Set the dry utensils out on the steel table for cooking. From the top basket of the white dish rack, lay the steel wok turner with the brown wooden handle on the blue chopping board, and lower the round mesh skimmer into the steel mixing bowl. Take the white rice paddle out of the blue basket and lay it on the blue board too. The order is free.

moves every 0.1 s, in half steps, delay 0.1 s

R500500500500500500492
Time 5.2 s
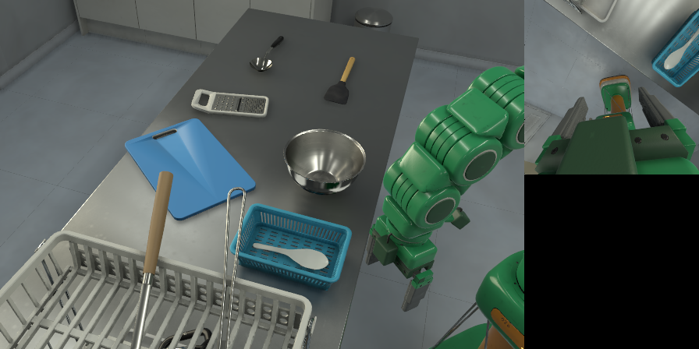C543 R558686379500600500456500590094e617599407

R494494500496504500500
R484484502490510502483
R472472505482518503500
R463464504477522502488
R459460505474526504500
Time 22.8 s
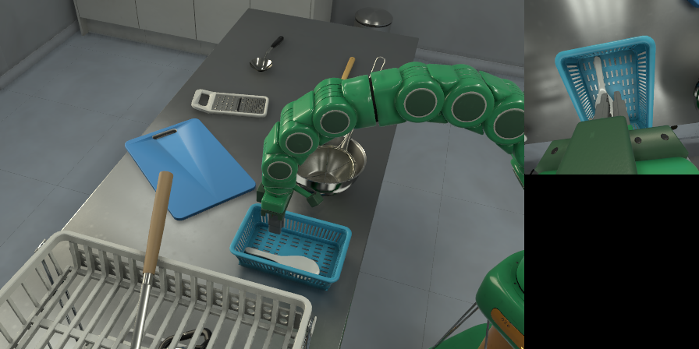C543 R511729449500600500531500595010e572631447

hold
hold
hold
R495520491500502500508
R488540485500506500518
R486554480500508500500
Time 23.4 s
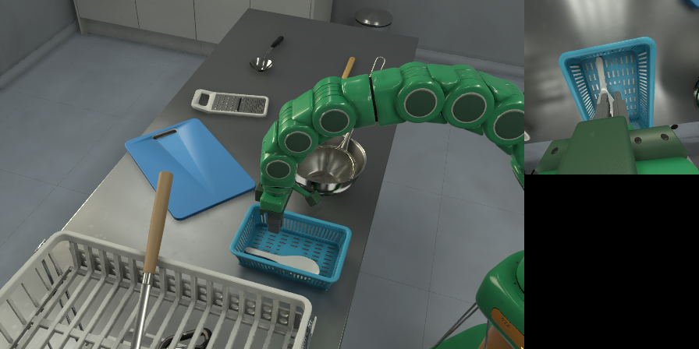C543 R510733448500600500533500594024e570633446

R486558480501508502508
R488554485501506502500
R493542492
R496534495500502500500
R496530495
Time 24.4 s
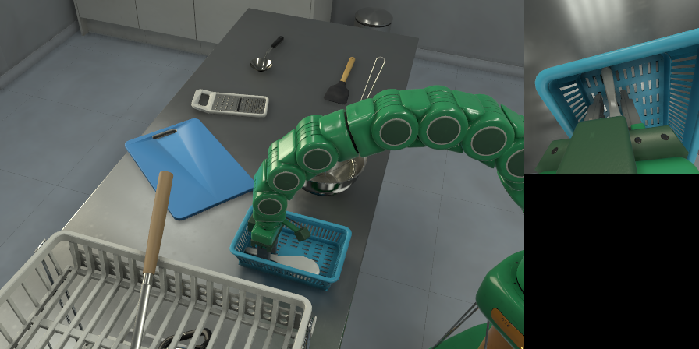C543 R507752444500600500537500593032e562645443

hold
R503502501
R501504502500500500478
R500504500
hold
hold
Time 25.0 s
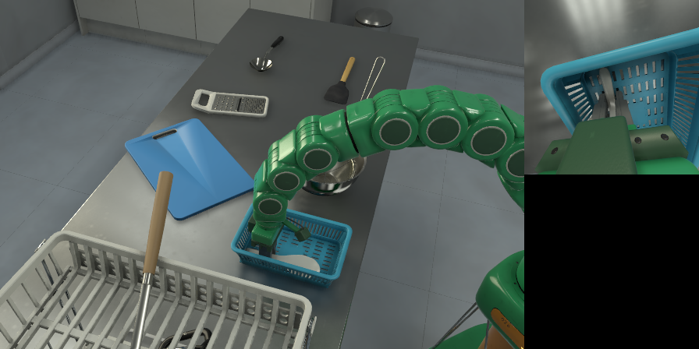C543 R507752444500600500538500593016e562645443

hold
hold
R502476499500500500490
R503448501
R500426500
R498416501
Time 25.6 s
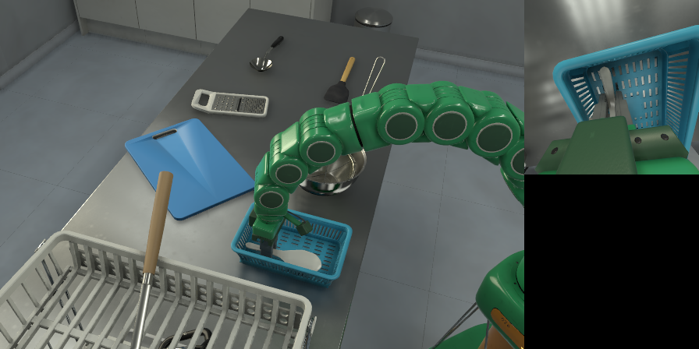C543 R507743444500600500538500593016e565639443

R498424501
R500444500
R500470500
hold
hold
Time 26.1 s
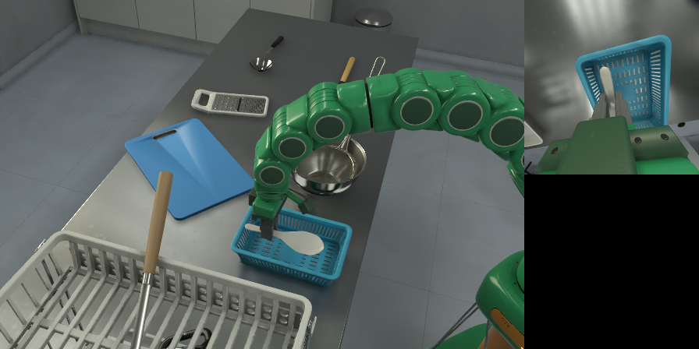C543 R507730444500600500537500593016e568633443

R500500500
hold
R498496507500492500500
R495490515500480500500
R492486523500470500500
R489484528500466500500
R488484530500462500500
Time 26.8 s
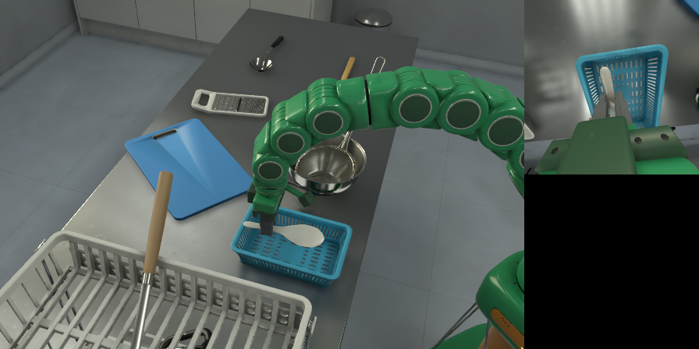C543 R506728447500600500522500598016e568633446

R488484530500460500500
R489486532502462499500
R488486535502462499500
R487484537500462500500
R485484540500462500500
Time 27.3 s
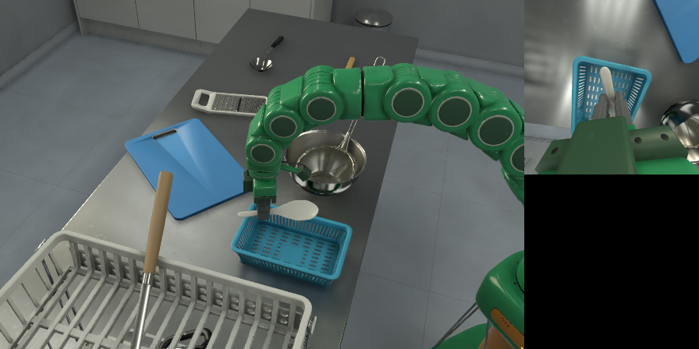C543 R502724456500600500485500599016e566634451

R486486542500462500500
R484488547501462502500
R482490552503462501500
R481494557503462501500
R478492564501462502500
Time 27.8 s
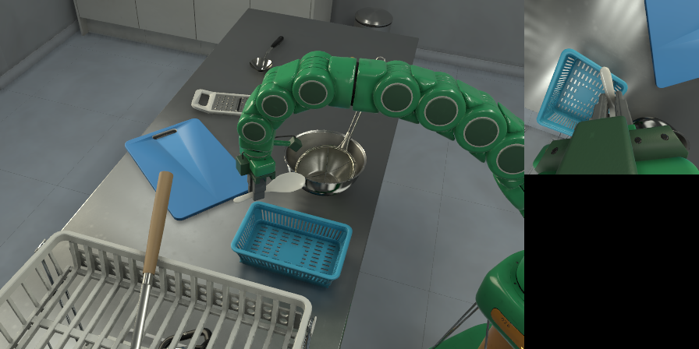C543 R498721469500600500451500587016e563637457

R475492574501462502500
R472500584503462501500
R469504587503462503500
R473508579503460503500
R479514566503462501500
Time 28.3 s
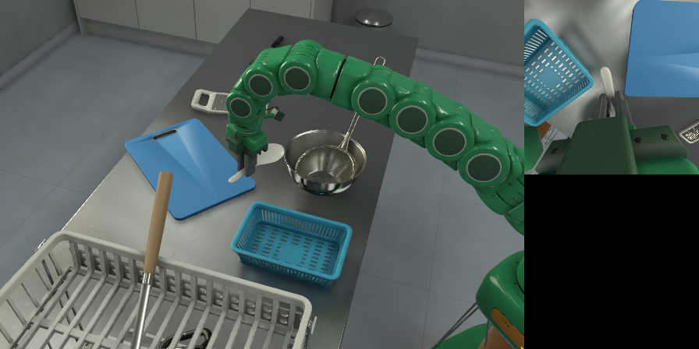C543 R491720490498600501424498565016e555647468

R481516557501462502500
R486518546500462500500
R487518539500462500500
R489520532502462499500
R491520527500460500500
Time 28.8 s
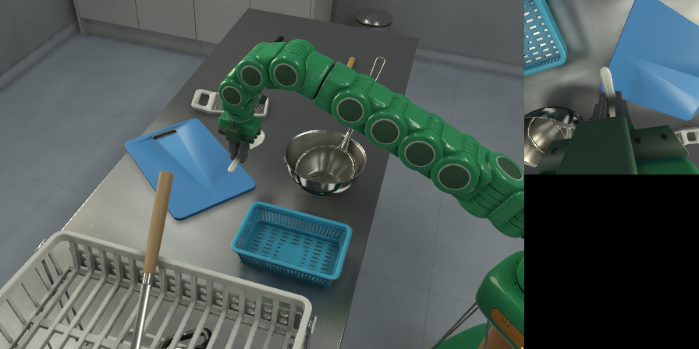C543 R486725503497600501406497533016e550659476

R492524524500462500500
R493522522500462500500
R494522517502462499500
R496522517500462500500
R497524514499462498500
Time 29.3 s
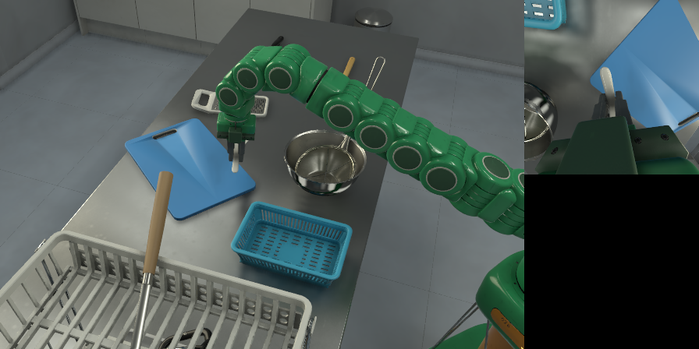C543 R485731509498600500400498497016e548666482

R496524512501462497500
R495526510501462497500
R497528510500464500500
R498532507500466500500
R498534507500472500500
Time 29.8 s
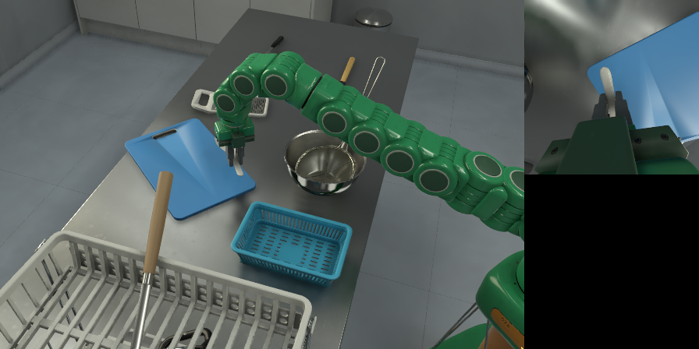C543 R484738512499600500407499463016e546672486

R500538506499480498500
R500540504500488500500
R499540503500494500500
R500524500
hold
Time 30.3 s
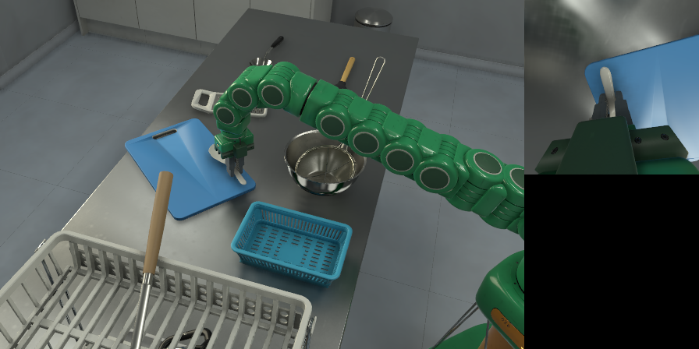C543 R483749513500600499413500450016e546676488

hold
hold
hold
hold
R490500495
R483502489
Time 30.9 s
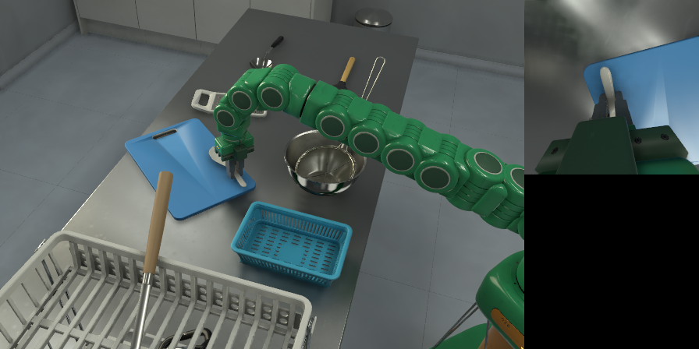C543 R483749513500600499413500450016e545676488

R486506491
R492506497500500500516
R497504499
hold
hold
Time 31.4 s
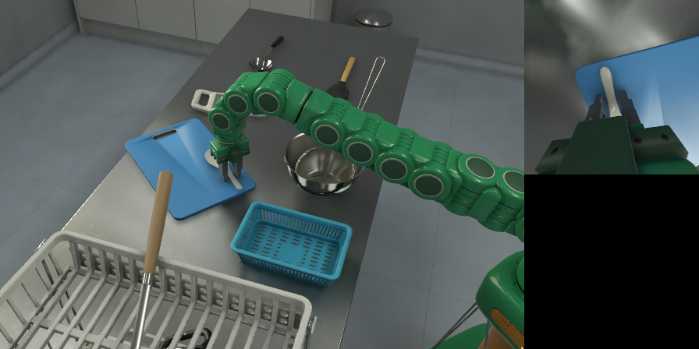C543 R481750512500600499413500450032e543681487

R500494500
R501474497
R500448496501500502500
R499420487500500504503
R500410478498502505506
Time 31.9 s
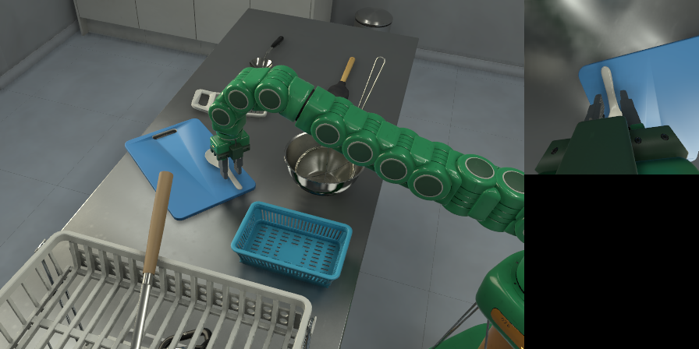C543 R481743511499600500413499450032e544676486

R504424471495502504500e516450498
R503442469496502506500e523438500
R504450471496502506500e524440495
R503444463494502507504
R503430452493504509500
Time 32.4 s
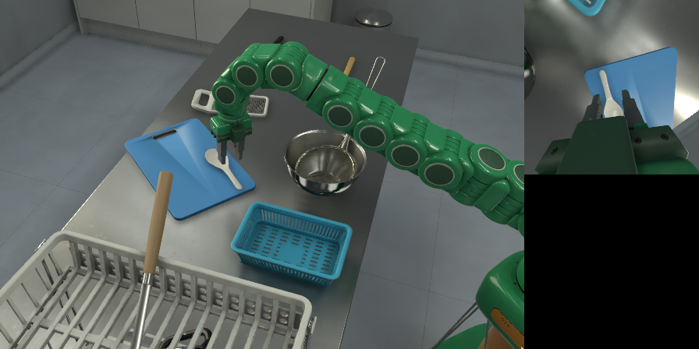C543 R481724503494600497413493452042e550661484

R504420438494504511500
R504412434494504513500
R507418431494504511505
R505418429494504511500
R505420425494504511500
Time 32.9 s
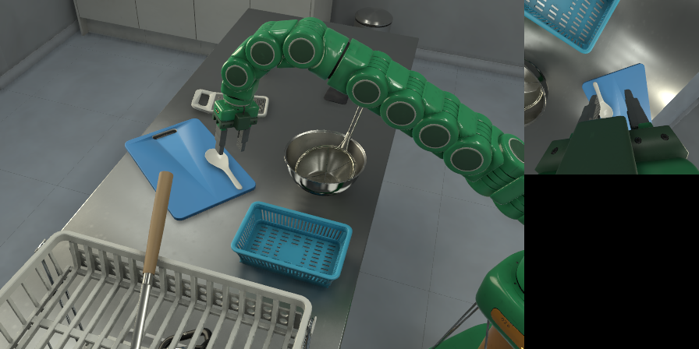C543 R482703486483598491412481456047e560638473

R506424422493502509500
R506428422493502509503
R507428418494502511500
R506434416494504511500
R505432414494504511500
